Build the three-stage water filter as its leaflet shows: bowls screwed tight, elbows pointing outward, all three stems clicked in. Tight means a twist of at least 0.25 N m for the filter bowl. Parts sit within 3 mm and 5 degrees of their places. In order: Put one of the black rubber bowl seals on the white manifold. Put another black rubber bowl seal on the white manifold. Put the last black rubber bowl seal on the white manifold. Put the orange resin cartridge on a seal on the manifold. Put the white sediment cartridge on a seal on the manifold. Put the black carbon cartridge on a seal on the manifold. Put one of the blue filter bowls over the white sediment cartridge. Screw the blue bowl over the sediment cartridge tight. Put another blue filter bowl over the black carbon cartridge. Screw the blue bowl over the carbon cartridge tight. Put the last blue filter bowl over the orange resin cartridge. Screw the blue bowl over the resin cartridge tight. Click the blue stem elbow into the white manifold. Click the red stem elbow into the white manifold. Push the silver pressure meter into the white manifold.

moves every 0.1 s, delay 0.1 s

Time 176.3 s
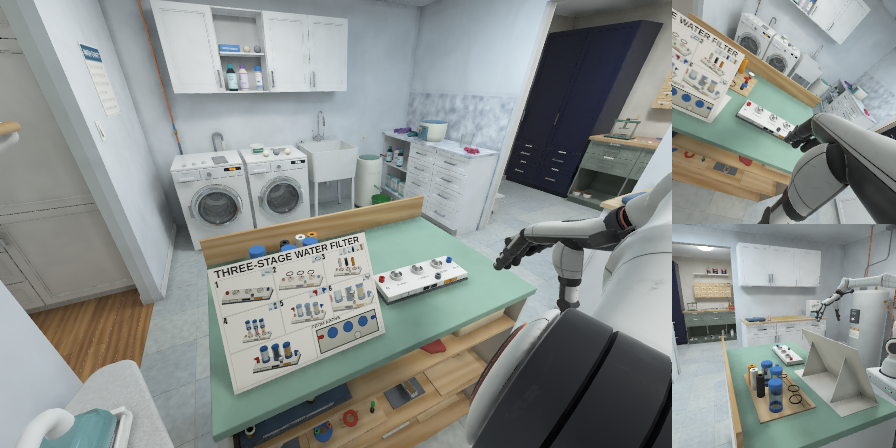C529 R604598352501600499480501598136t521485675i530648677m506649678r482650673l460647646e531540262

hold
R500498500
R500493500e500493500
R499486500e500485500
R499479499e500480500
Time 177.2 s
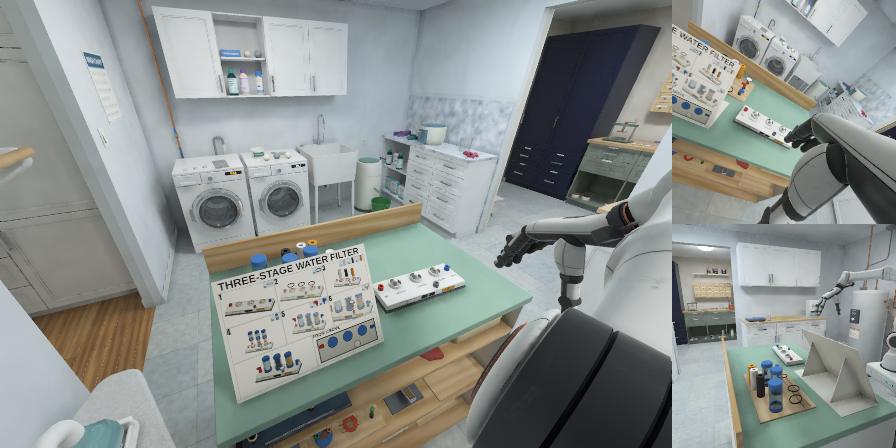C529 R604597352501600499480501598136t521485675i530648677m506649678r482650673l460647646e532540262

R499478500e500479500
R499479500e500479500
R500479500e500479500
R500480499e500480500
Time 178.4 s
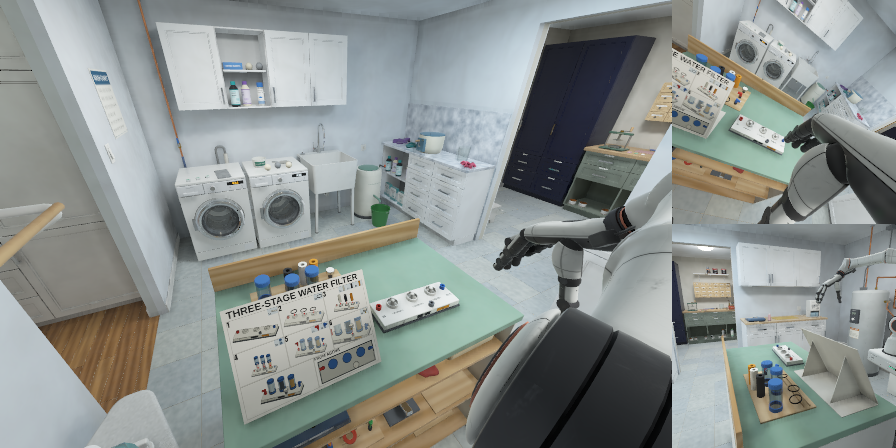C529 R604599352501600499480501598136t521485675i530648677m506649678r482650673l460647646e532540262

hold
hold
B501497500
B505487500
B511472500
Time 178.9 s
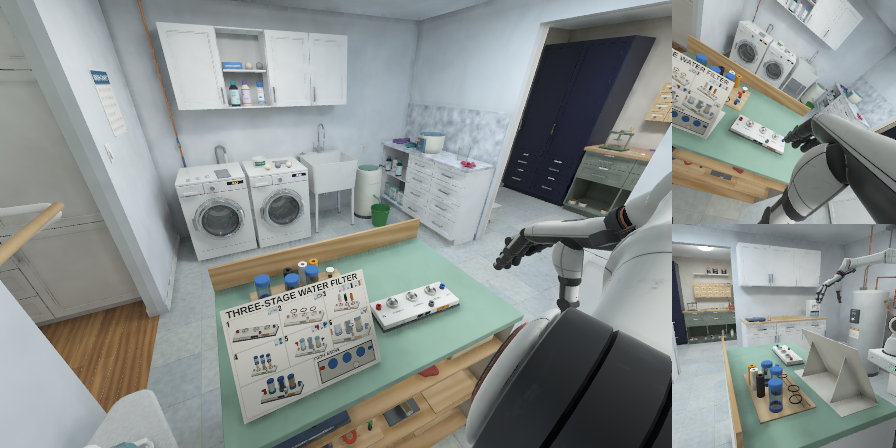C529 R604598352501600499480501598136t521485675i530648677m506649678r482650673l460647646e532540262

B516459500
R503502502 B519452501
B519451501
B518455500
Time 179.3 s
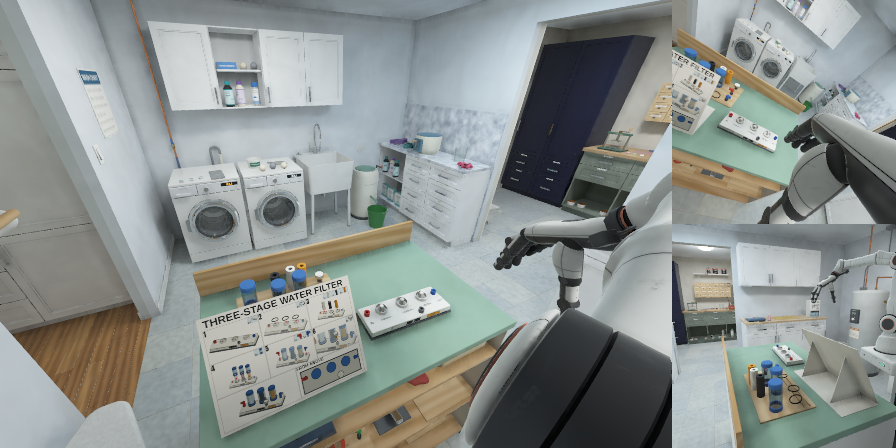C529 R604599352501600499480501598136t521484675i530648677m506649678r482650673l460647646e534540263

B514465500
B508479500
hold
hold
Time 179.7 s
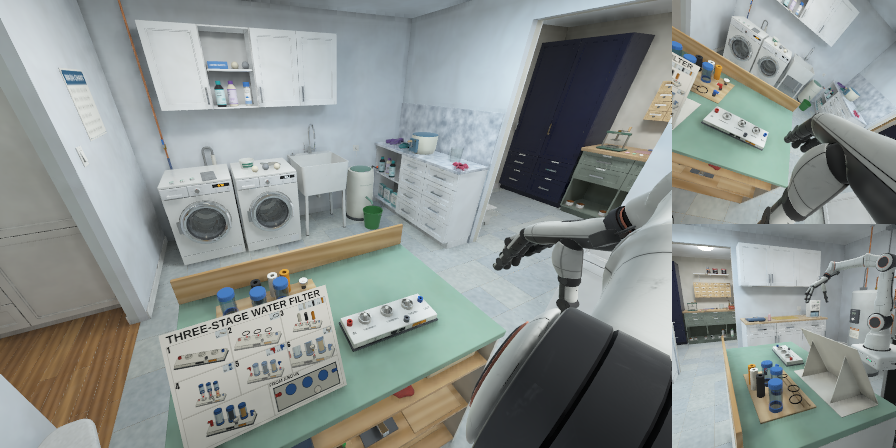C530 R603599352500600499480501598136t521484675i530648677m506649678r482650673l460647646e530540261

hold
hold
hold
hold
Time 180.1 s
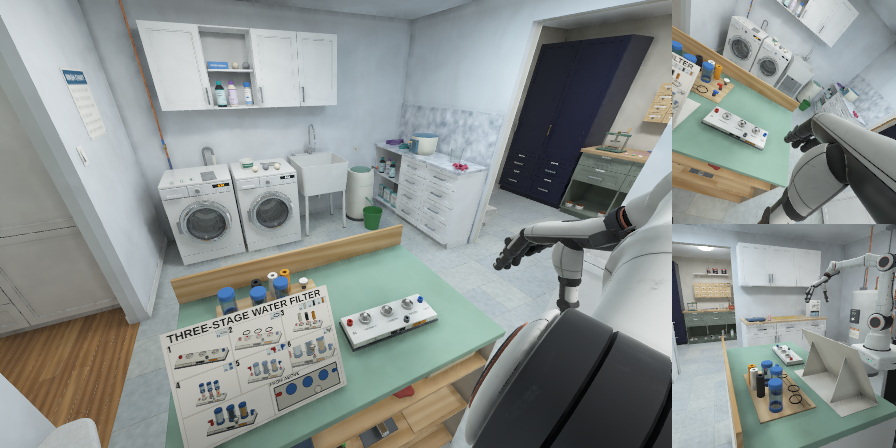C529 R604599352501600499480501598136t521484675i530648677m506649678r482650673l460647646e531540262

hold
hold
Ri498500500m500482499r500493501l500499500
Ri495500500m500444486r500461498l502479508
Ri493500499m502421452r502417467l507436502
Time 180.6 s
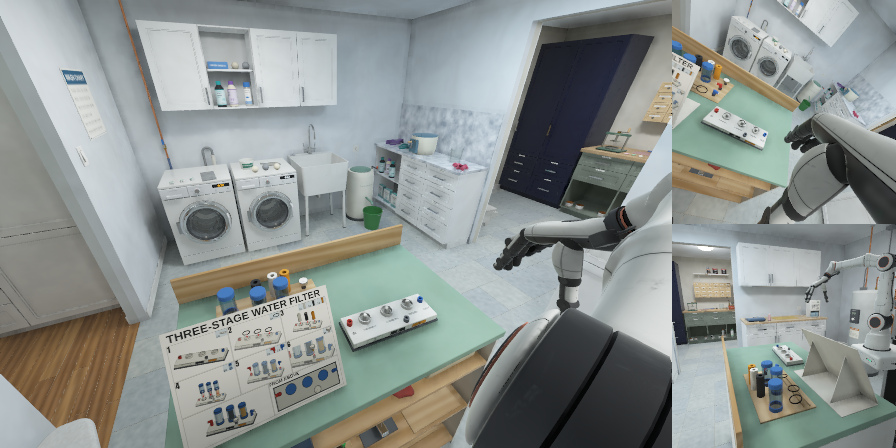C529 R604599352501600499480501598136t521485675i529648677m506637677r482645673l460645647e531540262

Ri494500499m503437433r503419431l510413468
Rm503472446r502456431l507435435
Rm501494475r501491461l502475443
Rm500499493r501499491l500499470
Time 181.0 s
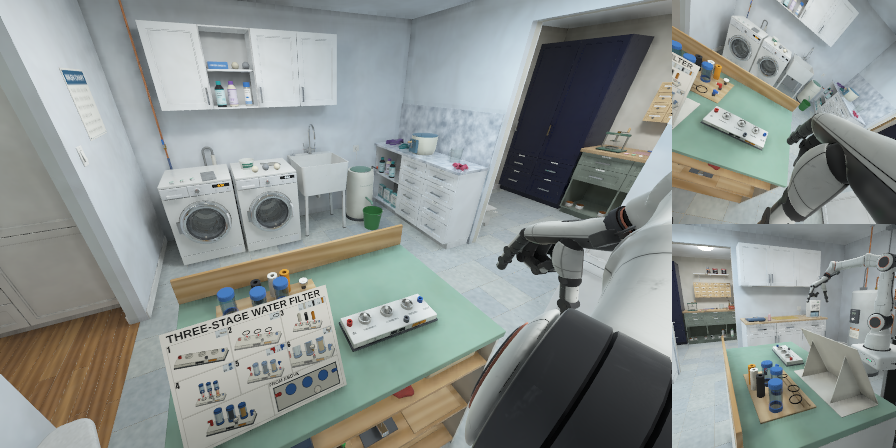C529 R604598352501600499480501598100t521484675i522648676m509562609r485557603l470553602e531540262

Rr501500497l501501495
Rm500500499r501500497l501500497
Rr500500497l501501498
R497501501500499500500t500503501i500490502r500500496l500501497
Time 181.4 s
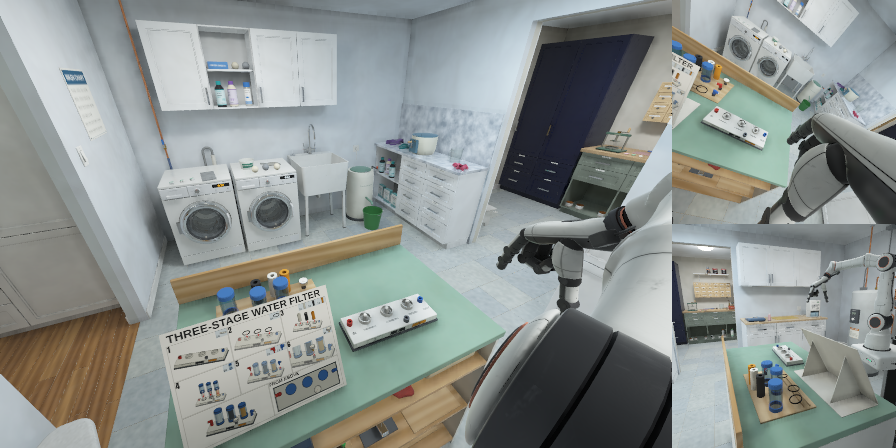C529 R604599352501600499480501598099t521484675i522648676m508562605r486557597l470554587e531540262

R489507506500497500500t500509501i500484502
R479513512500495501500t500511501i500483501
R470518518500492502500t500512500i500487500
R465522521500490501500t500512500i500487500
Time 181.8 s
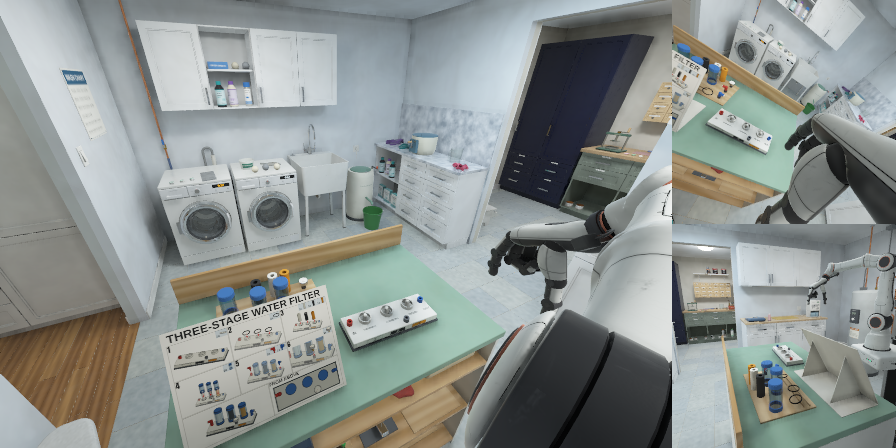C529 R596604357499600499473501596078t522496677i522629678m509562605r486557594l470555585e531540261

R461525523501489502500t500513500i500486500
R461524523501489502500t500513500i500487498
R462524523501489502500t500512500i500487489
R461524524501489502500t500511500i500493491
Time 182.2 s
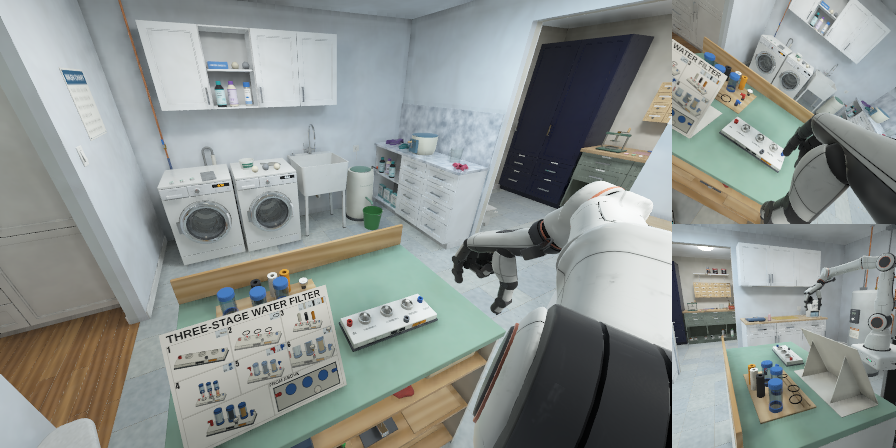C529 R579615367497600498457501590052t522512677i522610674m509562605r486557594l470555585e533540263

R461525523502489502500t500510497i500496491
R460525523502489503500t500510490i501496491
R461524523502490503500t501510483
R461524523501490502500t501510497i500495500m500500499r500500498l501501499
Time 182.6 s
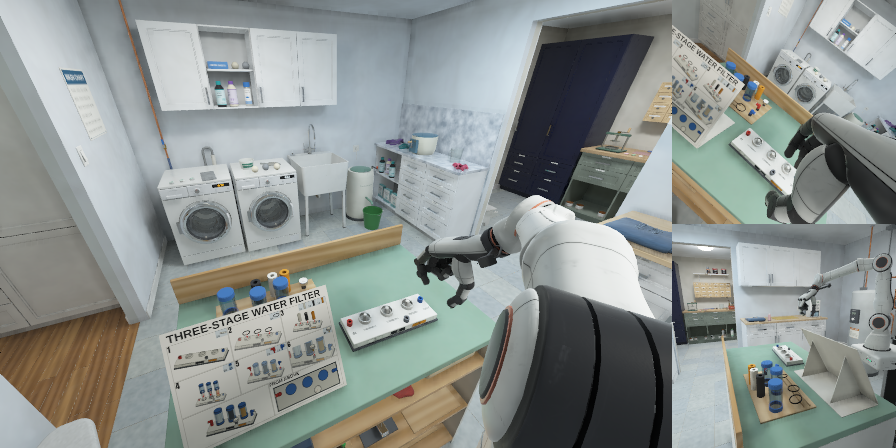C529 R564624376495600498444499583037t522525670i523604662m509562605r486557594l470555585e535541267

R461524523501489502500t500499502i500500499m501500500r500500499l501500500
R460524524502489503500t500500495m500500501
R462524523502490503500t499505494i500496498m500500499r500500499l500500499
R461525523502489503500t500513493i501490498m500499495r500500496l500500496
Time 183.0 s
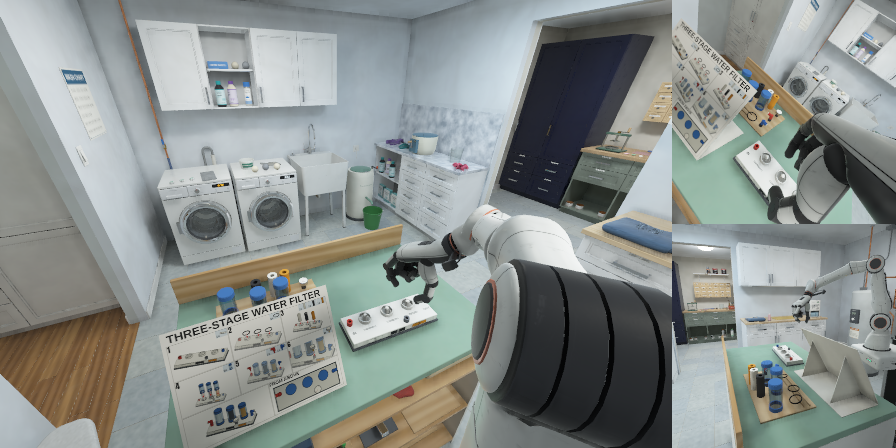C529 R547635386493600497431497573032t523529664i523602660m509562606r486557593l470555585e538542276

R461525523502489503500t499500499i500500499m500500499r500500501l500501500
R461525523502490502500t500495497i499506500m500500502l500500502
R460524523502490502500
R460524522502489503500
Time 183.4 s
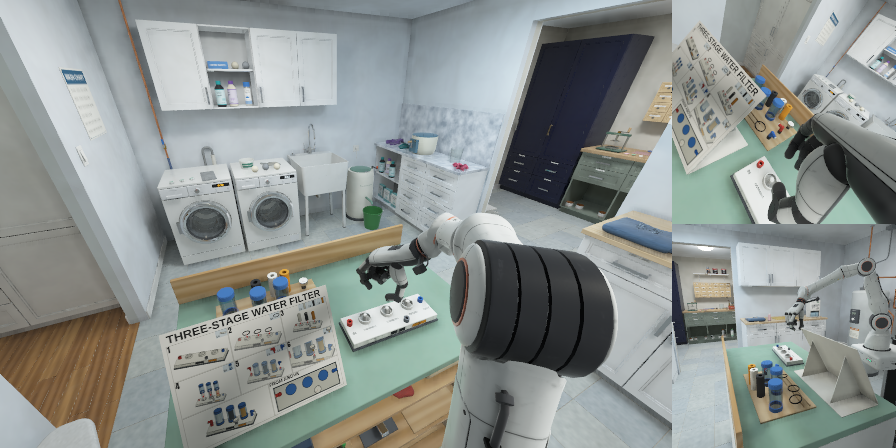C529 R528647398491600496419495559030t522531659i523603660m509561605r486557594l470556585e540547293

R460524520501489503500
R460525518501490503500
R459524517502490503500
R458524515502489503500
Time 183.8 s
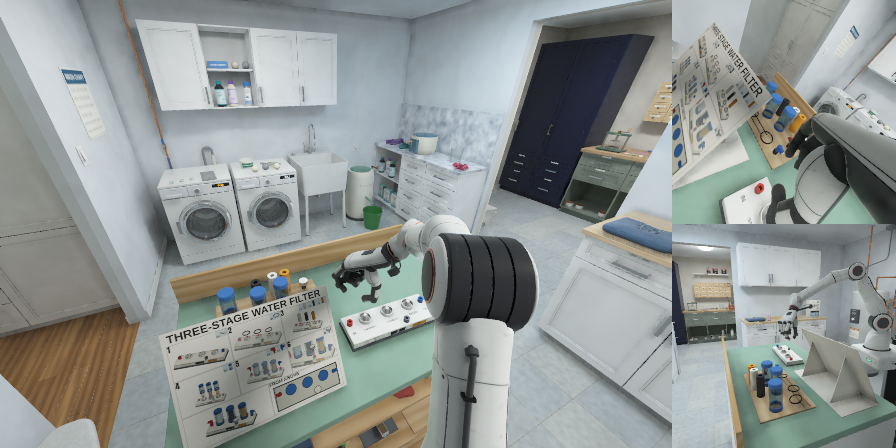C529 R513657405489599494412493546032t522530658i522603660m509562605r486557594l470556585e539552304

R457524513502489502500
R457524512502490502500
R457523511502490503500
R455524510501490503500
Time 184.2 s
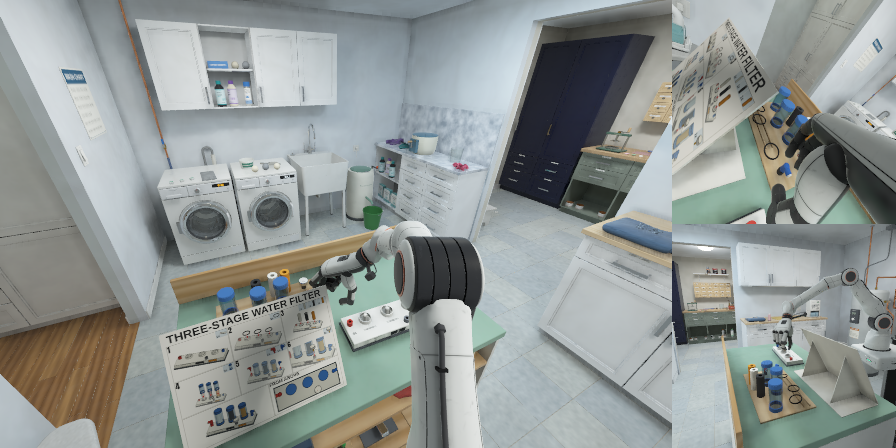C529 R494668411487599493405490531032t522530658i522603660m509562605r486557594l470556585e534560317

R455524509501490503500
R457524508502490503500
R459525508502490503500
R465525506501492502500
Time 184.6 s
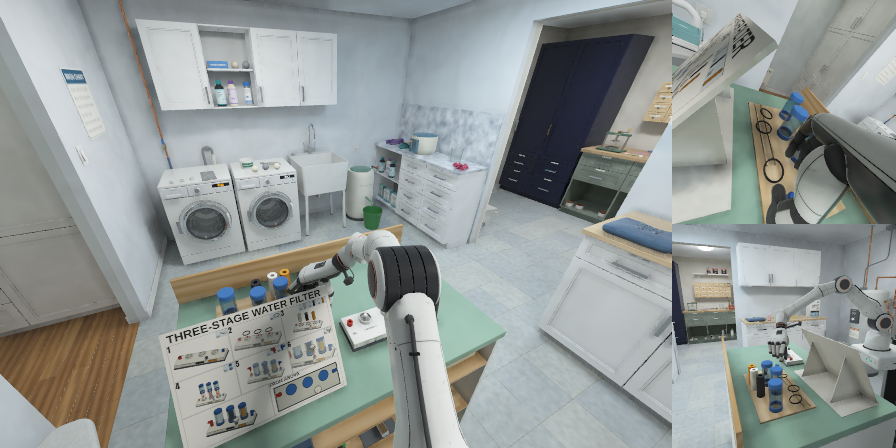C529 R475679415486599491402487515032t522530658i522603660m509562605r486557594l470556585e527572328

R479525504501495502500
R492521502
R499511500
hold
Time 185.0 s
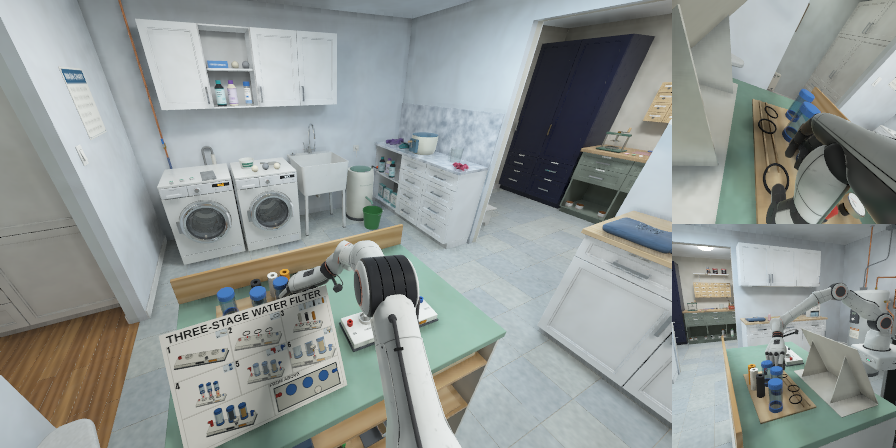C529 R467689417485598490401486509032t522530658i522603660m509562605r486557594l470556585e522582335

hold
R501499500
hold
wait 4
R501498498
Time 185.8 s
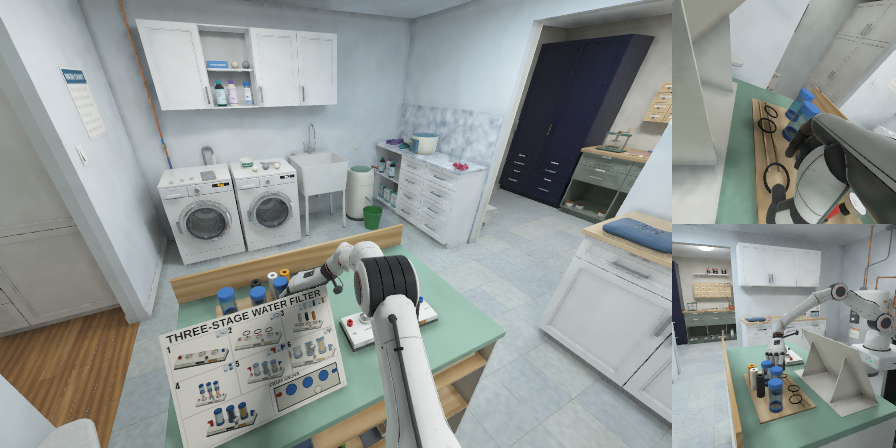C529 R466689417484598491402485509032t522530658i522603660m509562605r486557594l470556585e522582335

hold
hold
hold
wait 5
R501506501501500500500
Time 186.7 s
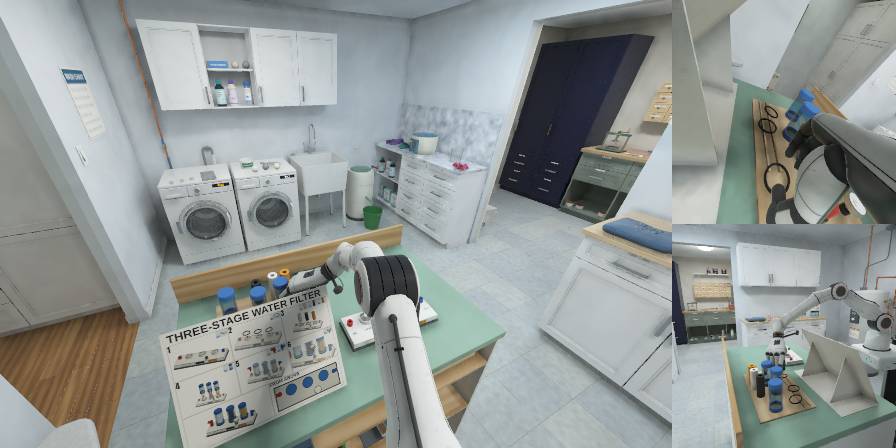C529 R467689417484598491402485509032t522530658i522603660m509562605r486557594l470556585e522582335

R501512502
R501512501501500500500
R501507500
R501504499
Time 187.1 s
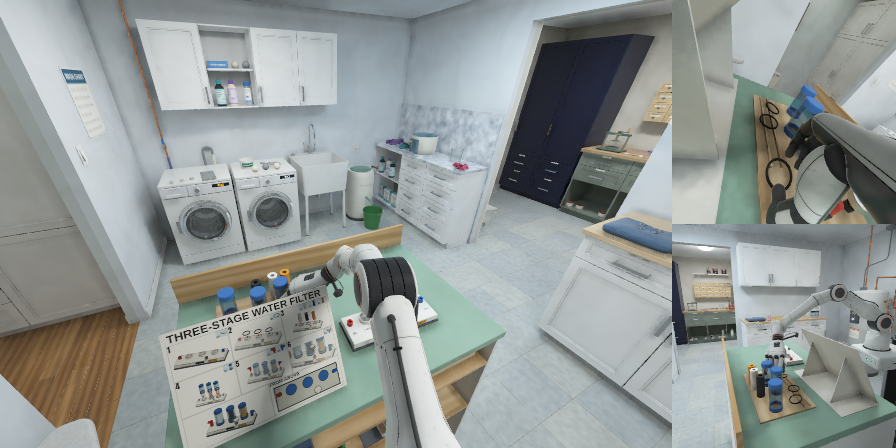C529 R467693418484598492402485509032t522530658i522603660m509562605r486557594l470556585e522584336

R500504499
hold
Rt501504496i501497496
R500501499t501506496i501495496
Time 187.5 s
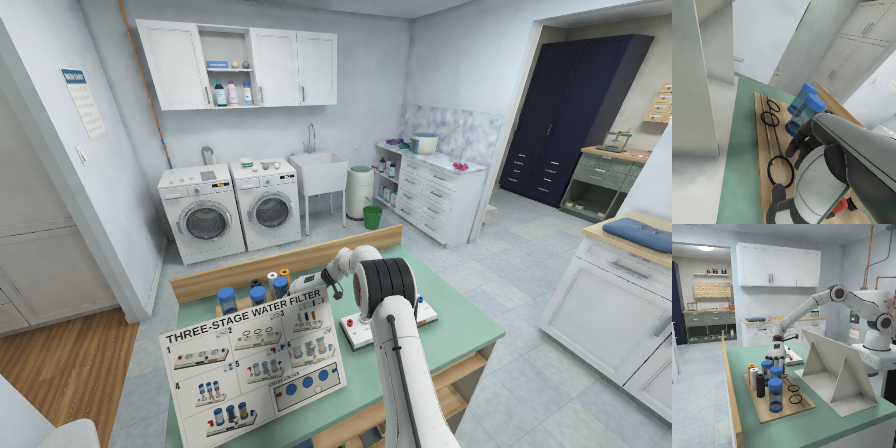C529 R467695418484598492402485509031t522530658i522603660m509562605r486557594l470556585e522585337

R500501499t501505497i501495497
Rt499498502i500501500
Rt499500502i500498500m500500499r500500498l501500499
R501500499t500502501i501497499m500499495r500500496l501500496
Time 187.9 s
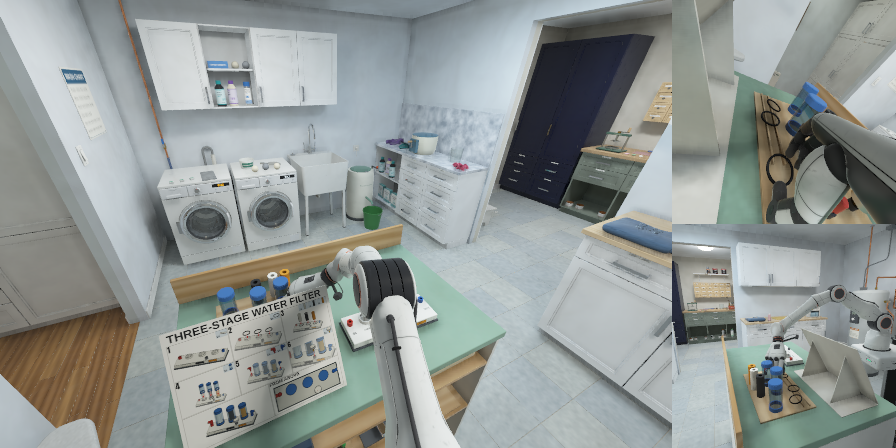C529 R467695418484598492402485509028t523532656i523601657m509562605r486557594l470556585e522585337

Rr500500496
Rt500503499m500500495r500500496l501501496
Rm500500495r500500496l501501496
Rr500500496
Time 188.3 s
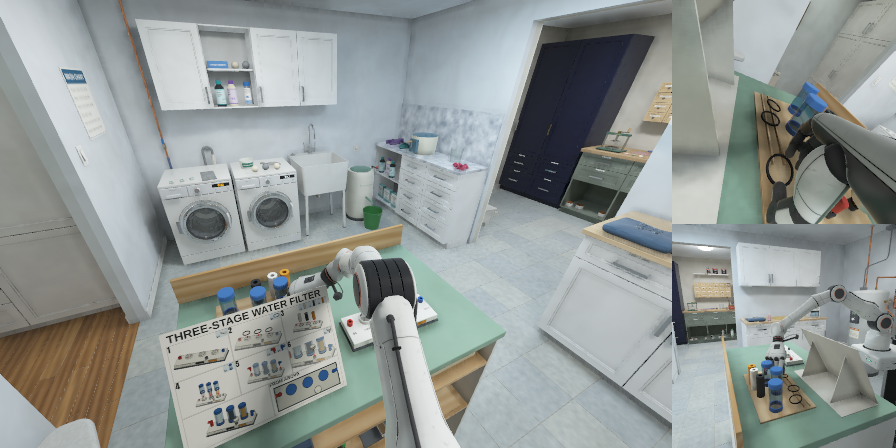C529 R467695418485599492402485509027t523532657i524601657m509561600r486557590l470556581e522585337

Rm500500496r500501496l500501497
R500497499m500501496r499501496l500501497
R501487499
R503475499500501500500t501503498i500496498m500501497r499502498l500501498
